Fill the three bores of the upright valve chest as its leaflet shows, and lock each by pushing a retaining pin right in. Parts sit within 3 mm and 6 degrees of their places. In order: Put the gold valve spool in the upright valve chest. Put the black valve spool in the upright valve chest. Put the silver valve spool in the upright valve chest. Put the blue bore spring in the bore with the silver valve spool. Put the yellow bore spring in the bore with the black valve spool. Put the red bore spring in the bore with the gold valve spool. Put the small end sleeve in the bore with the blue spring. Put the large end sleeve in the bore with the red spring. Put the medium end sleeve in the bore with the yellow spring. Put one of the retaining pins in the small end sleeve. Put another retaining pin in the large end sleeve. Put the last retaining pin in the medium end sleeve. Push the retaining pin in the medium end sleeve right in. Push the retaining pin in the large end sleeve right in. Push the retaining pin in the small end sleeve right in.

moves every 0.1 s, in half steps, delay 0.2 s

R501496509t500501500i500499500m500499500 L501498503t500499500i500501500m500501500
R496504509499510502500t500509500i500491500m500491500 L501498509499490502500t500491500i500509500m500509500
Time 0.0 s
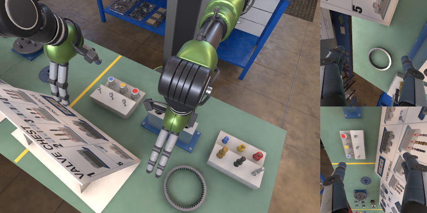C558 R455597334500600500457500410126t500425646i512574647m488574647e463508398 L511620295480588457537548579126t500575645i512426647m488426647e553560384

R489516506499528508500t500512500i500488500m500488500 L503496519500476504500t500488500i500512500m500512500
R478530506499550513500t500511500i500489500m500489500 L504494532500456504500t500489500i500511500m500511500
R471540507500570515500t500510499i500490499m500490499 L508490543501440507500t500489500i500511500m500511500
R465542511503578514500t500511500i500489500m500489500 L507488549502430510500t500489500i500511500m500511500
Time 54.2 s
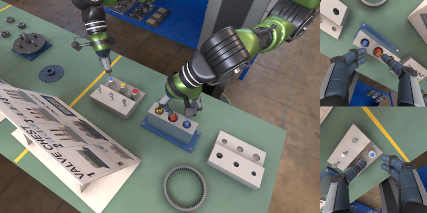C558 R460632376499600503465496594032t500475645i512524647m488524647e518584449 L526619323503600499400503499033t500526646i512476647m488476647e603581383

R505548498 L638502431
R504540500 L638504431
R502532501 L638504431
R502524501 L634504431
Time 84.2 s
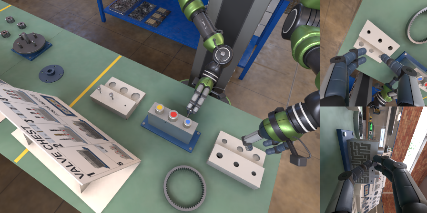C558 R535637337452495413517402496002t500489646i512508647m488508647e527585453 L575620298503600499400503499033t500525646i512476647m488476647e614582380

R489498485
R494498493
hold
hold
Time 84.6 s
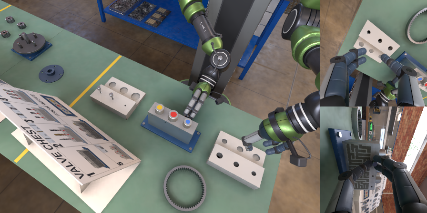C558 R532637332452495413517402496002t500489646i512508647m488508647e528585450 L575620298503600499400503499033t500525646i512476647m488476647e614582380

hold
Rt500503499i500498499m500498499
R498498499t500498499i500503499m500503499
Rt500494500i500508500m500508500
Rt500493500i500510500m500509500
Rt500493500i500509500m500509500
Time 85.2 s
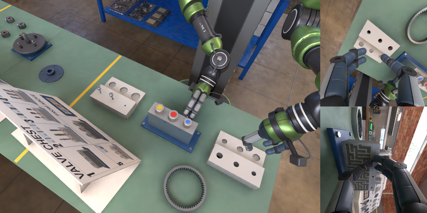C558 R532637332452495413517402496003t500489646i512508647m488509647e528585450 L575620298503600499400503499033t500525646i512476647m488476647e614582380

R501500507t500493501i500505500m500504500
R512500527500502500500i500502500
R521500553502504496500
R510494574503516482500t500501500
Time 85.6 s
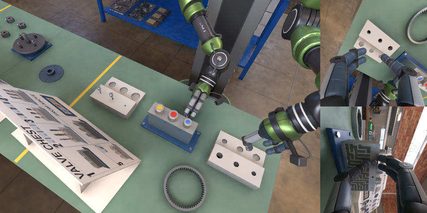C558 R532637332452495413517402496020t500480645i512518646m488518646e528585450 L575620298503600499400503499033t500525646i512476647m488476647e614582380

R486486583503528467500
R456478577503542451500
R433474565505548443500
R421470553504552439500
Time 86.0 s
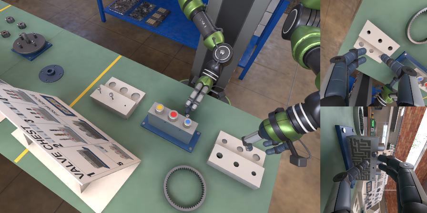C558 R533637341446500416510401494021t500480646i512518646m488518647e525585455 L575620298503600499400503499033t500525646i512476647m488476647e614582380

R416470549505554437500
R417470547505554437500
R416470544505554437500
R414472539504554439500
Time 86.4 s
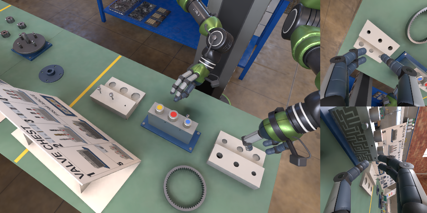C558 R521633351429523433476403493020t500480646i512518646m488518647e522585463 L574620298503600499400503499033t500525646i512476647m488476647e614582380

R412474532504554439500
R410480522506554440500
R410482512507554438500
R408486502505554437500
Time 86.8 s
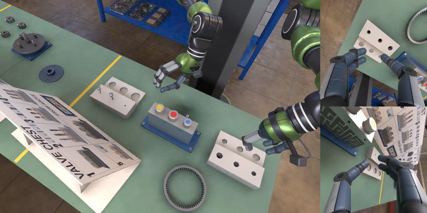C558 R508630357425550456443418502020t500480646i512518646m488518647e523584467 L575620298503600499400503499033t500525646i512476647m488476647e614582380

R407490493505554437500
R405494488504554439500
R403496482506554440500
R401498482506554440500
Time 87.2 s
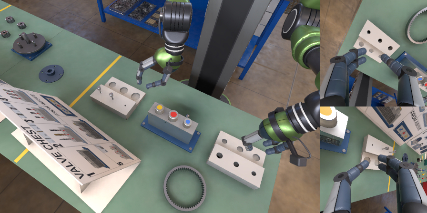C558 R493629359438576479422441520020t500480646i512518646m488518647e525585459 L575620298503600499400503499033t500525646i512476647m488476647e614582380

R402498480505554437500
R401504482505554437500
R406512481504550441500
R425532487504540454500
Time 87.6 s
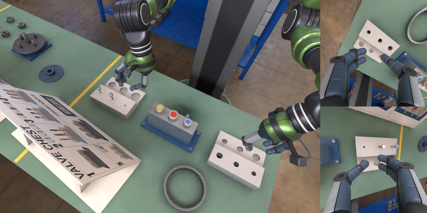C558 R479629356463593497415468543020t500480646i512518646m488518647e519584443 L575620298503600499400503499033t500525646i512476647m488476647e614582380

R451552492503526468500
R477558499
R491552501
R499532502
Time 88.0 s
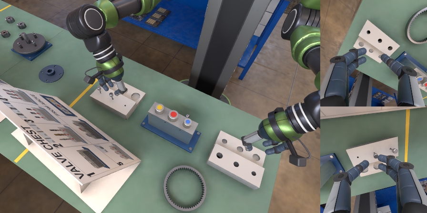C558 R466635353493600505422491562020t500480646i512518646m488518647e507580431 L574620298503600499400503499033t500525646i512476647m488476647e614582380

hold
hold
R499502502
hold
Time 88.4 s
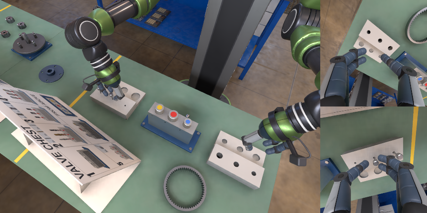C558 R466640353494600505423492563020t500480646i512518646m488518647e507580431 L575620298503600499400503499033t500525646i512476647m488476647e614582380

R501500503
R501498503500502500500
Rt500505500i500496500m500496500
Rt500506500i500495500m500495500
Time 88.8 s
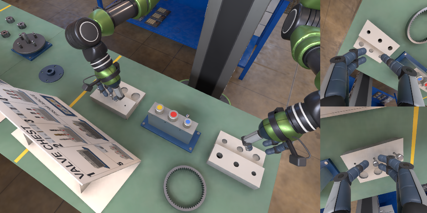C558 R465641354494600505423492563020t500480646i512518646m488518647e507580431 L574620298503600499400503499033t500525646i512476647m488476647e614582380

Rm500495500
Rt500506500i500495500m500495500
Rt500506500i500495500m500495500
Rt500506500i500495500m500495500
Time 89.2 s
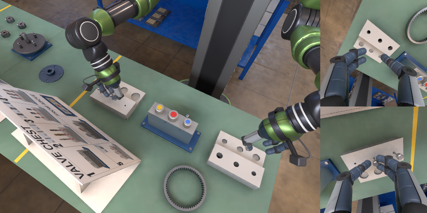C558 R465641354494600506424492564010t500486646i512514647m488513647e507580431 L574620298503600499400503499033t500525646i512476647m488476647e614582380

Rt500501500i500495500m500495500
Rt500503498i500498499m500498499
R501496503t500504498
R501476503t500506498i500497499m500497499
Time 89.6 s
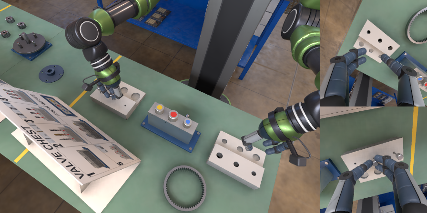C558 R465640354494600505424492564003t500489646i512510647m488509647e507580431 L574620298503600499400503499033t500525646i512476647m488476647e614582380

R504452502499498502500m500496499
R514428502499494508500i500496499
R531418504497486516500
R563432510497472532500
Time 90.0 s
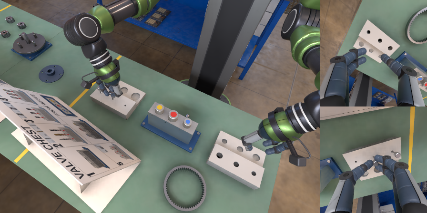C558 R466635353493600505423491563002t500491646i512510647m488510647e507580432 L574620298503600499400503499033t500525646i512476647m488476647e614582380

R592456513497460549500
R614480518496450559500
R621494521494446565500
R620502525493444567500
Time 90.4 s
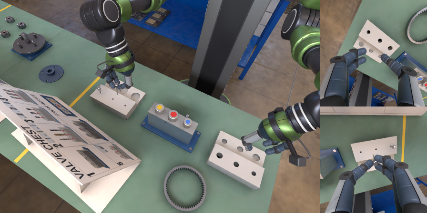C558 R475627355475597501417478552002t500491646i512510647m488510647e513582436 L574620298503600499400503499033t500525646i512476647m488476647e614582380

R615510527493444567500
R609514529492444569500
R605516530493444567500
R601518528493442567500
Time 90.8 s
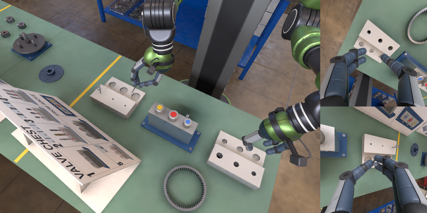C558 R493627358444582486419449528002t500491646i512510647m488509647e524585452 L575620298503600499400503499033t500525646i512476647m488476647e614582380

R597520526493442567500
R591524521493442567500
R585526519493442567500
R580528512493444567500
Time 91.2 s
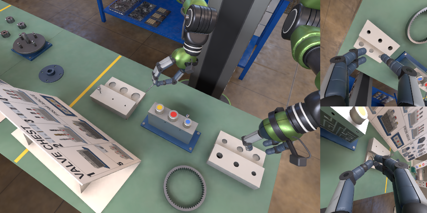C558 R510630361425552460441419505002t500491646i512510647m488509647e522584469 L575620298503600499400503499033t500525646i512476647m488476647e614582380

R572530509493444567500
R567528500491442566500
R561528495493442567500
R552526490494444565500
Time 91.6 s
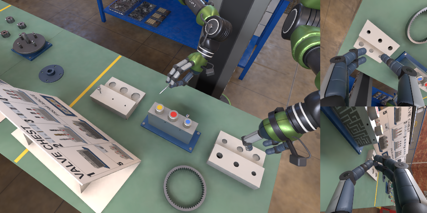C558 R522634362427522435475403495002t500491646i512510647m488509647e517583470 L574620298503600499400503499033t500525646i512476647m488476647e614582380

R543524481493448562500
R524518469494458550500
R506512461496470535500
R495506465
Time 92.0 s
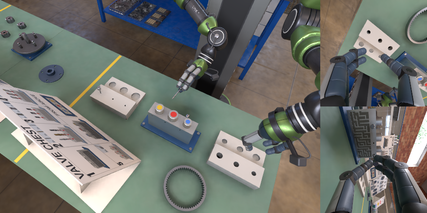C558 R530637359445497416510401497002t500491646i512510647m488509647e516584468 L574620298503600499400503499033t500525646i512476647m488476647e614582380

R491504476501492509500
R495500487
hold
R500498500
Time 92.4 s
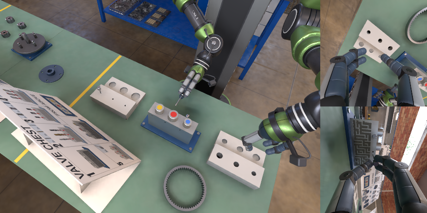C558 R529638354452492413519402498002t500491646i512510647m488509647e518584466 L575620298503600499400503499033t500525646i512476647m488476647e614582380

hold
hold
R490500487497498501500
R482500475
R478500469497498501500
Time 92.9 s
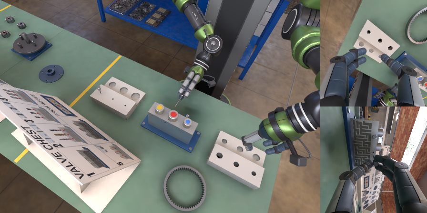C558 R529638353452492412519402498002t500491646i512510647m488509647e519584466 L575620298503600499400503499033t500525646i512476647m488476647e614582380

R481498472
R485498478
R489498485
hold
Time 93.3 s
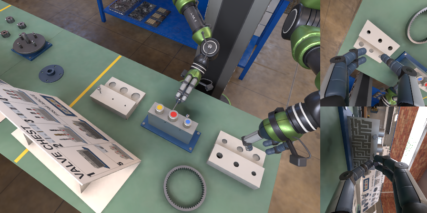C558 R526638348453491412519402500002t500491646i512510647m488509647e520584465 L575620298503600499400503499033t500525646i512476647m488476647e614582380

R498500495
hold
hold
hold
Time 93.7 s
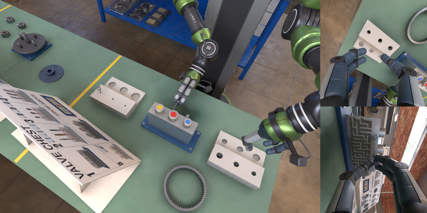C558 R525638347453491412519402500002t500491646i512510647m488509647e521584464 L575620298503600499400503499033t500525646i512476647m488476647e614582380

hold
R493498491
R487498479
R480498470
R480498465
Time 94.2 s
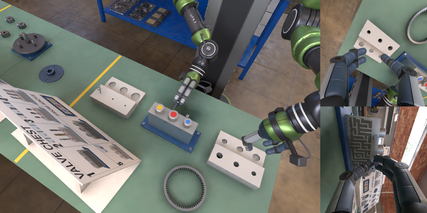C558 R524638345453491412519402500002t500491646i512510647m488509647e522585463 L575620298503600499400503499033t500525646i512476647m488476647e614582380

R481498468
R483498473
R489500485
hold
